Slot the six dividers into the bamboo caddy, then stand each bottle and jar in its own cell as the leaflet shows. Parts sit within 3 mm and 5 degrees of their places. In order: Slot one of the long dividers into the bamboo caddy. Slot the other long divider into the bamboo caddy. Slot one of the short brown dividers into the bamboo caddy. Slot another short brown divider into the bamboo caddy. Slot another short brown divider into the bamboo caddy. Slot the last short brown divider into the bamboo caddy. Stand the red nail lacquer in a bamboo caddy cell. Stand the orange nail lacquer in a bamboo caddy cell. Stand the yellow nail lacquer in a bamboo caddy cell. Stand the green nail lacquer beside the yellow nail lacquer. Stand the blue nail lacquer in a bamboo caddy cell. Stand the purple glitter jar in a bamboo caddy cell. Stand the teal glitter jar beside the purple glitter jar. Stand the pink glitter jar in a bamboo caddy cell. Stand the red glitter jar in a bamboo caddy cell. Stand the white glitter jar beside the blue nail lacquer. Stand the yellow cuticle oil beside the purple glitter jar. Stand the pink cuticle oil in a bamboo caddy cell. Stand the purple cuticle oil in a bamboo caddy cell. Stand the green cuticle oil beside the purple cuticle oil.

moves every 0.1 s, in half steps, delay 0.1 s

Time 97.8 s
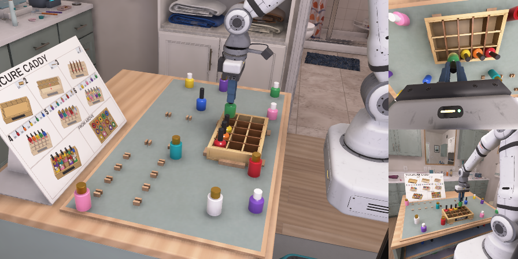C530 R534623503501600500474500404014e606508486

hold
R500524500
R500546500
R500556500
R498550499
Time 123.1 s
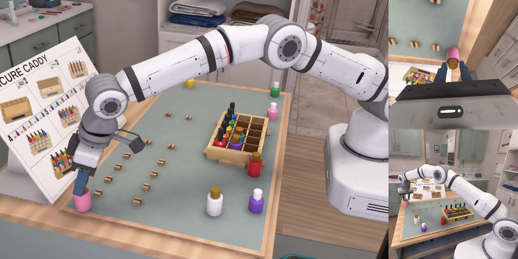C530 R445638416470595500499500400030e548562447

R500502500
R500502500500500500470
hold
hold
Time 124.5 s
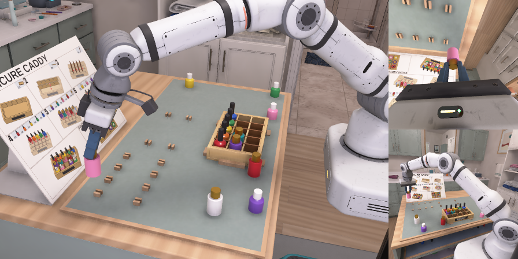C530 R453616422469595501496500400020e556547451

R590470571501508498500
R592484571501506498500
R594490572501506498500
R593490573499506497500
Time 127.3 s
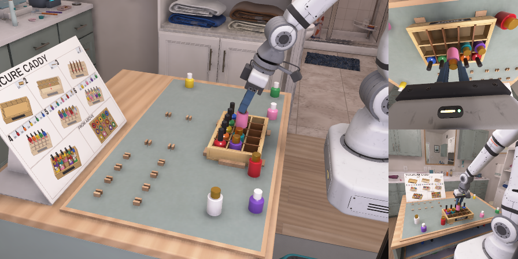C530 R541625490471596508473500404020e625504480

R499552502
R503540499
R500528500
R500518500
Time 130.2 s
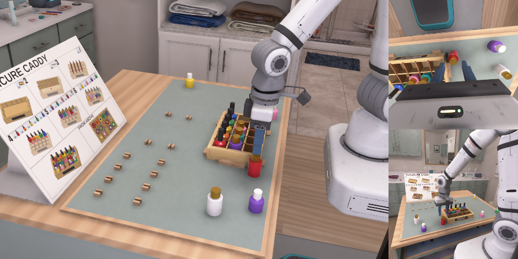C530 R547630451501600500473501404041e610507472

R499538502
R500534500500500500489
R500526500
R500518500
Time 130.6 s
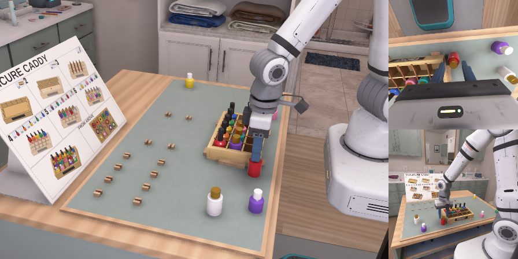C530 R547636452501600500473501404041e605508470

R500510500
hold
hold
R500502500500500500470
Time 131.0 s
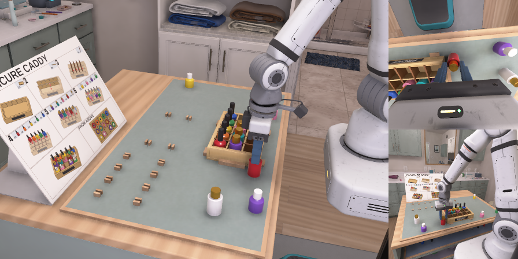C530 R547638452501600500473501404030e603509470

hold
hold
hold
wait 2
R500474500
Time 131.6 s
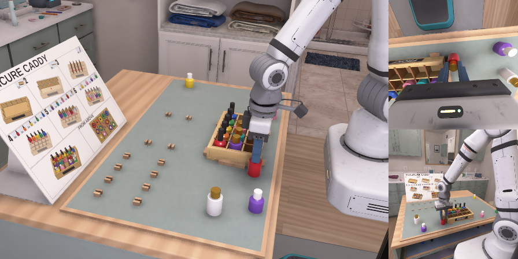C530 R547638452501600500473501404021e603509470

R499444502
R501416510
R499408523
R496412545
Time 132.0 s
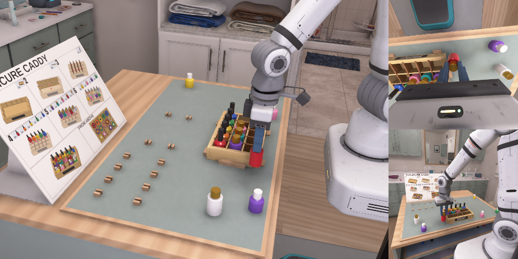C530 R547628452501600500473500404021e611506473

R496426567
R495444583
R493458594
R493472601
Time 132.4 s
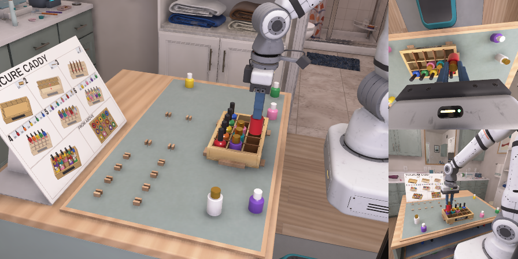C530 R546612465501600499473500404021e624504478

R493482605
R494498607
R494516604
R493548587
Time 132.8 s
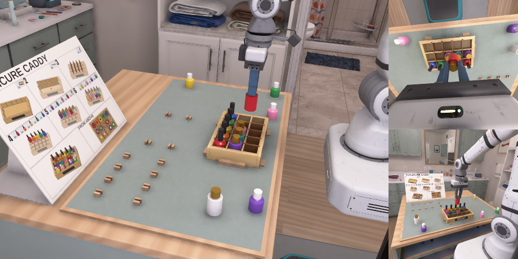C530 R545607486501600499473499404021e626504480

R494572563
R498576535
R500562514
R501536503
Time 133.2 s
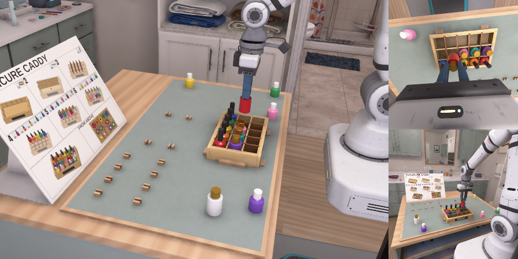C530 R544619499501600499473500404021e617505483

hold
R500504500
hold
R500506500
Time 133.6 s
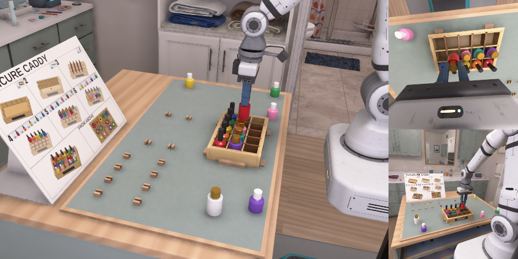C530 R545623500501600500473500404021e614506484

R500524500
R500546500501500498500
R500554500
R500550500
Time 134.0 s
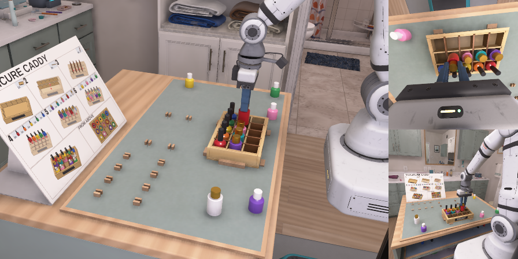C530 R545629500502600500473501404020e610506485

R502538501502500501500
R502530501
R500518500
R500512500500500500511
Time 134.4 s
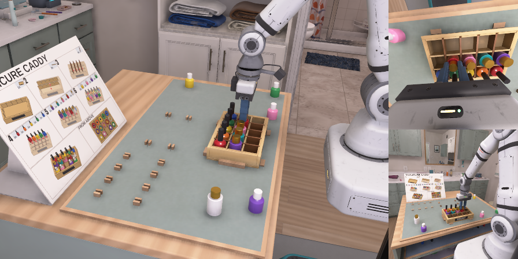C530 R545636500502600501473501404020e604508486

hold
R500504500
hold
hold
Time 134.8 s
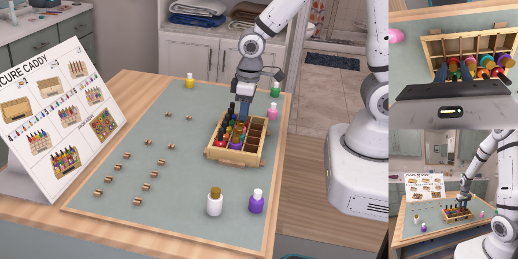C530 R545637500502600501473501404031e603509486

hold
R500474500
R499444494
R495424475
R487424451500500500510
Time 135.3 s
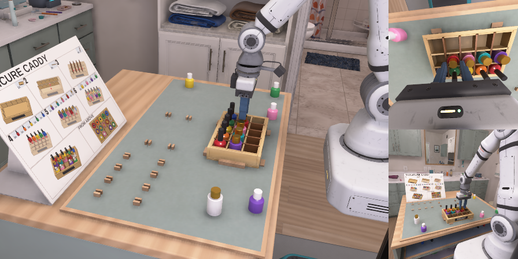C530 R544631500502600501473501404031e608507485

R476442427
R473466410
R471488399
R469502395497500501500
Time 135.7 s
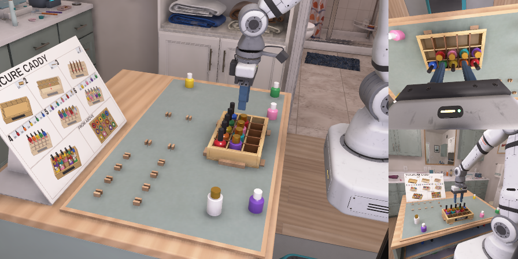C530 R540619486501600502473502404041e614506481

R470512396
R470516396
R470518396
R469518395
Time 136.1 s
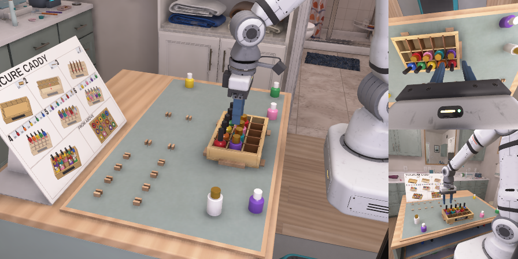C530 R534619465501600501473502404041e608507476

R469520398
R469520398
R469520398
R469522395
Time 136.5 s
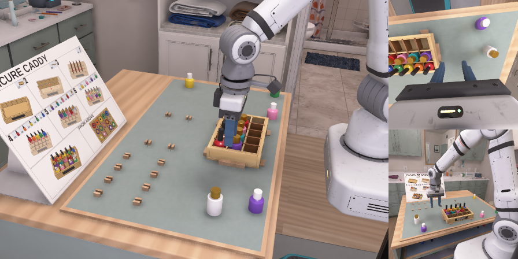C530 R528622444501600501473502404041e599511468

R470526396
R471528402
R476530420
R481532442
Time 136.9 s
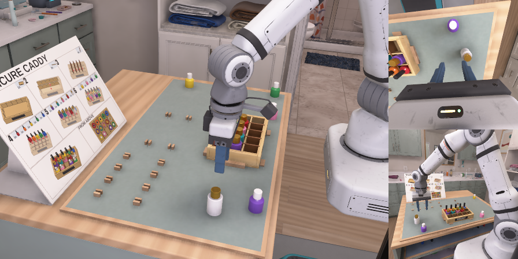C530 R522627423501600501473502404041e590516457

R489522469
hold
hold
hold
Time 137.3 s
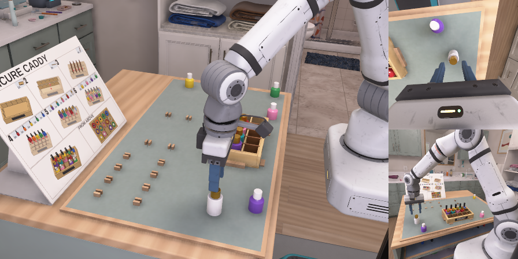C530 R519630415501600501473501404041e585520452

R500518500
R503530499
R503536499
R500532500499500502489
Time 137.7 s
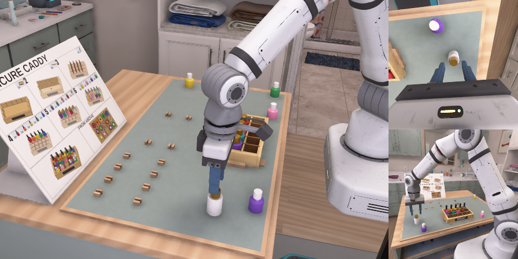C530 R519633415501600501473501404041e584521452

R500526500
R500518500
hold
hold
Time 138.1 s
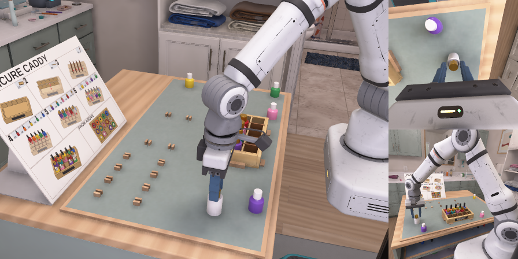C530 R519638415501600500473501404030e583522451

R502502501500500500469
hold
R500502500
hold
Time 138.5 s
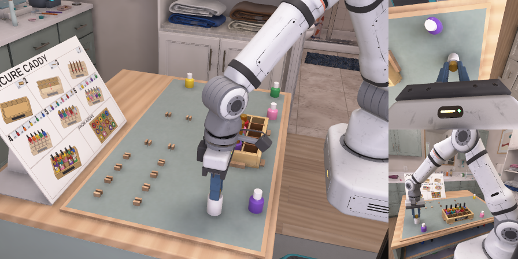C530 R519638415501600500473501404021e582522451

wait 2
R500472500
R501442503
R504416515
R510410533
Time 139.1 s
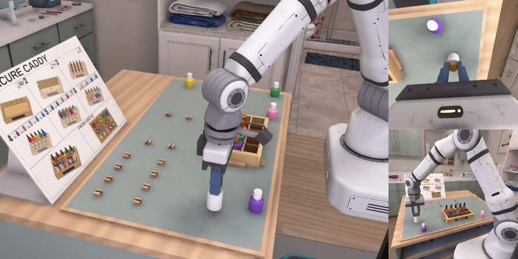C530 R519633415500600500473501404020e585520452

R516418556
R523436578
R528454593
R529468601
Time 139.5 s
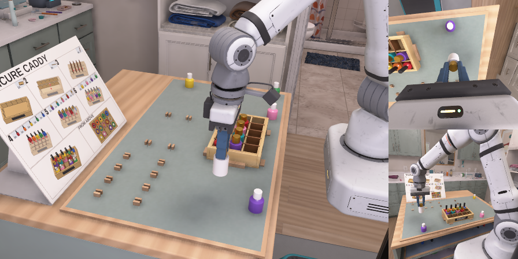C530 R522616426500600500473500404020e596513461

R530478604
R530486604
R530490604
R531490605
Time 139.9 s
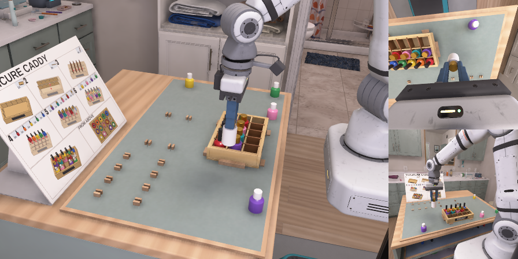C530 R528610447500600500473500404020e606508471

R531490605
R530492606
R529492605
R530492606
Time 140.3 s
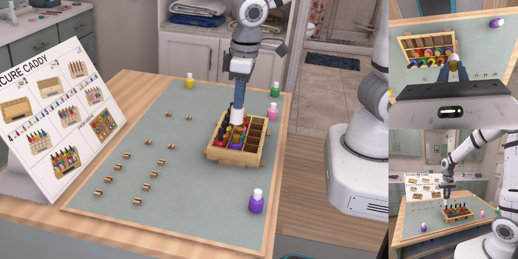C530 R535608468500600499473500404020e616505478

R530496606
R530502606
R529512605
R528526603
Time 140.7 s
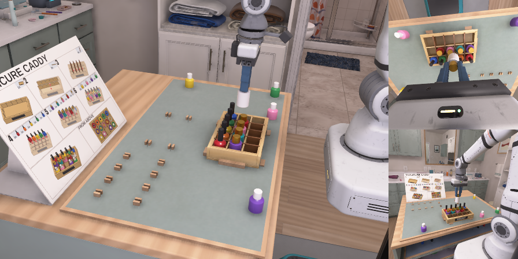C530 R541606490500600499473499404020e623504481

R525550589
R519570570
R510572540
R503562517
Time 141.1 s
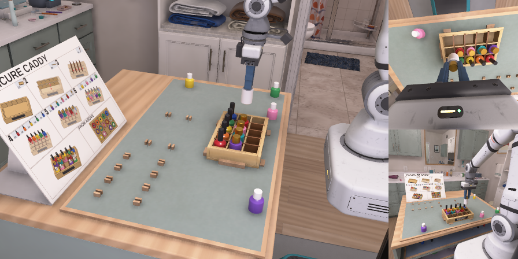C530 R547615508501600499473499404020e620505484

R502538504
hold
hold
hold
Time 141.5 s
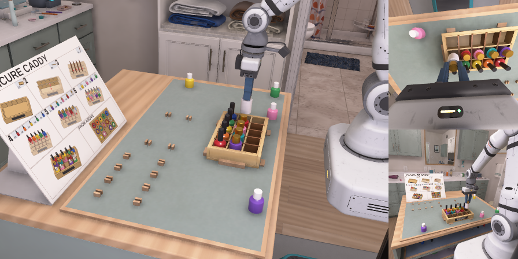C530 R547623510501600500473500404020e615506486

R499524502
R499546502
R499556502
R500550500
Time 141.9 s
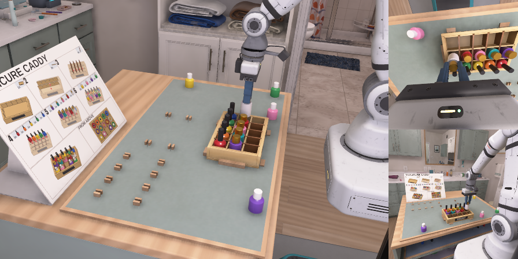C530 R548627510501600500473500404020e612506487

R500538500
R500528500
R500518500
R502512501500500500511
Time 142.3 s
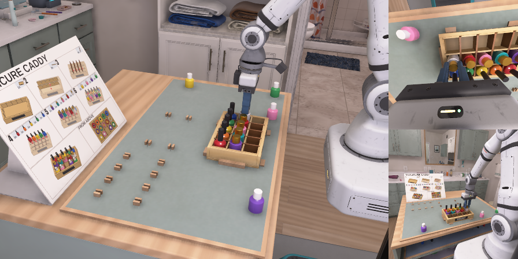C530 R547635510501600500473500404020e606508489

R500506500
R500504500
hold
hold
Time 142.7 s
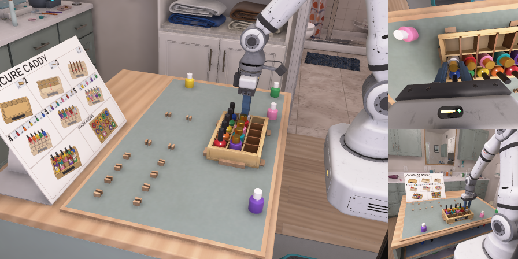C530 R547637510501600500473500404032e605508490

hold
R499472502
R497442505
R487424523
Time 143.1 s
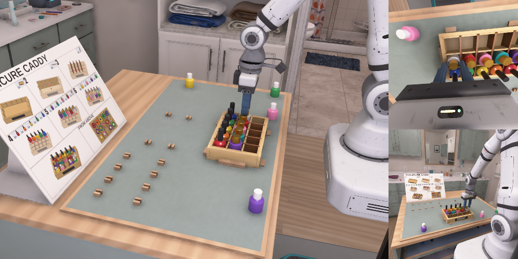C530 R547633510501600500473500404031e606508489

R477426545500500500508
R461446570
R453470586
R447494595
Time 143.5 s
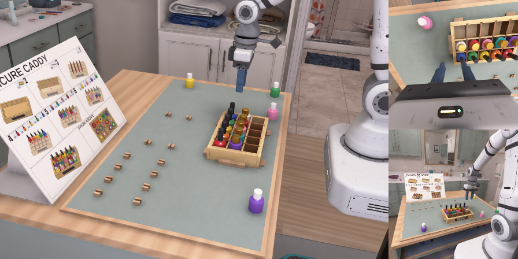C530 R542619521500600499473500404039e611507489

R448506597
R449514596
R449518596
R449520596
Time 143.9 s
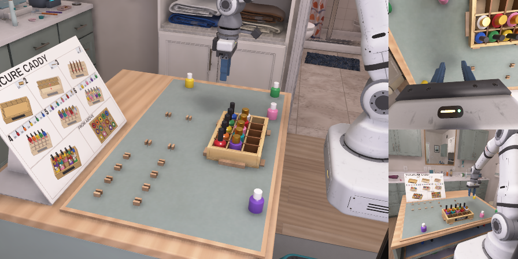C530 R531620541501600499473499404039e600512499

R449522596
R449520596
R447520595
R447522595
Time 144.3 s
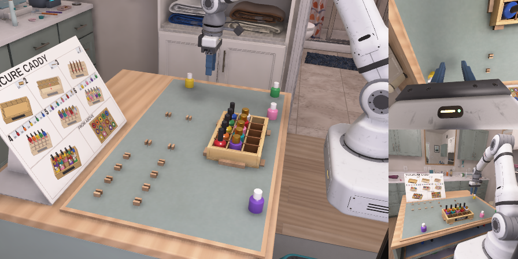C530 R520624561501600499473499404039e588521512

R449524596
R450526594
R450528589
R459532573
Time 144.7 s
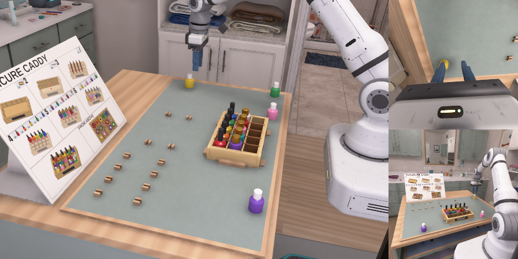C530 R510628580501600499473499404039e577534524

R471532555
R486520529
R494508508
hold
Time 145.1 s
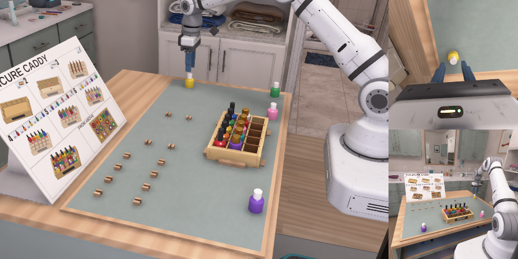C530 R504633590501600499473499404039e571546533

hold
R501516498
R501530498
R501536498
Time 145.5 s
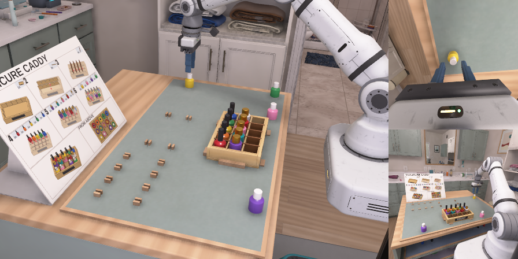C530 R505635590501600499473500404039e571546533

R500532500500500500488
R500524500
R500516500
hold
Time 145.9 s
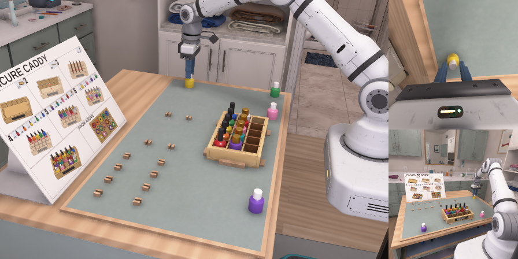C530 R504640590501600499473500404027e570548534

R501504498
R501502498500500500472
R500502500
hold
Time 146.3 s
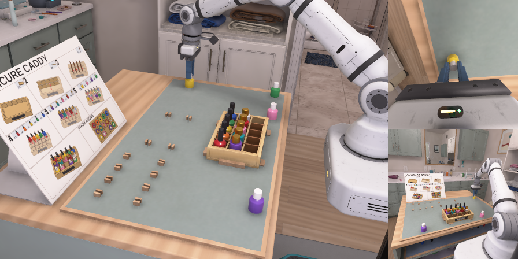C530 R505641589501600499473500404018e570548534

hold
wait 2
R502472497
R505440489
R513418463
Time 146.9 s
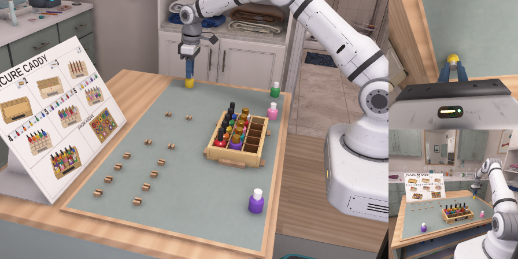C530 R505639589501600499473499404017e570547533

R523422436
R530438414
R533456402
R535474396
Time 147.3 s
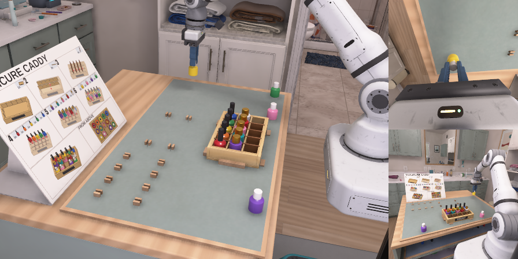C530 R508624578500600500473500404017e577534524

R537484393
R538492391
R537494390
R537496390
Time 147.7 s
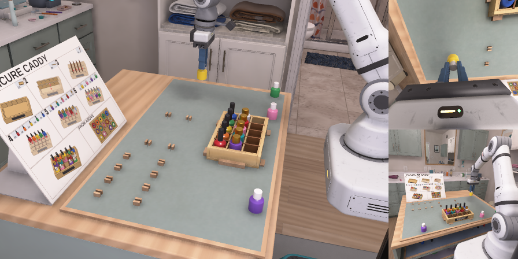C530 R516619556500600500473500404017e586521510

R538496391
R538496391
R538496391
R538496391
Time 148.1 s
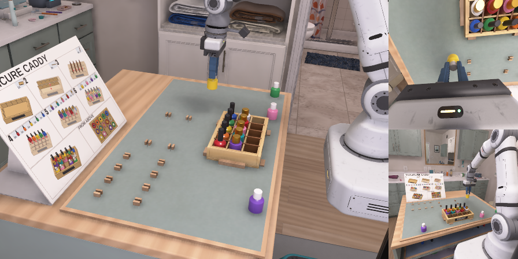C530 R523618533500600500473500404017e595513498

R536496392
R536496392
R536496392
R538496391
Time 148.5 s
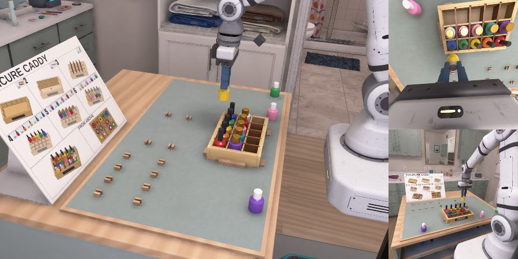C530 R531617511501600500473501404017e605508488

R538496391
R537500390
R536508392
R535520393
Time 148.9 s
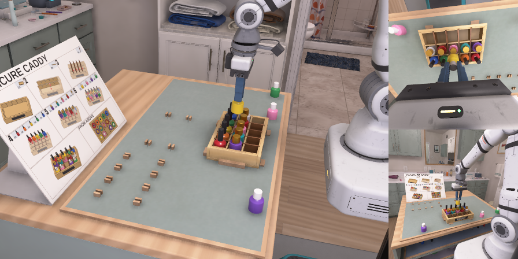C530 R539616488501600501473501404017e615505481

R532532401
R524542427
R513548458
R504534483
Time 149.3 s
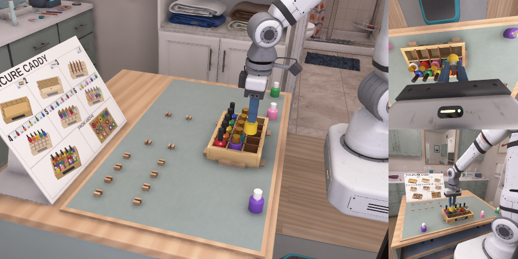C530 R546621469501600501473501404017e617505478

hold
hold
hold
hold
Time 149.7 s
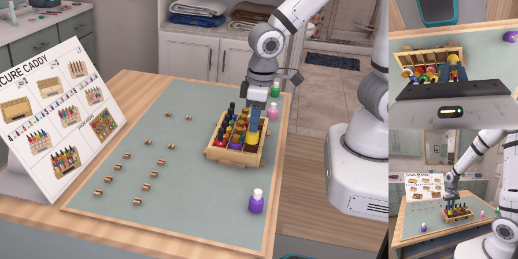C530 R546625467501600500473500404017e615506477

hold
R501524498
R499546497
R498556499
R498550499
